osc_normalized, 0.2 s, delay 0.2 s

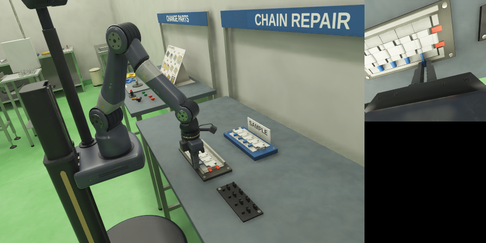R 328 -296 31, 0 -1 -100, 0 -100 1, 10. Base. Camera 58 -1118 614, 26 87 -41, 92 -35 -15

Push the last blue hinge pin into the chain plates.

[0.040, -0.003, 0.003, 0.000, 0.000, 0.000, 1.00, 0.000, 0.000, 0.000]
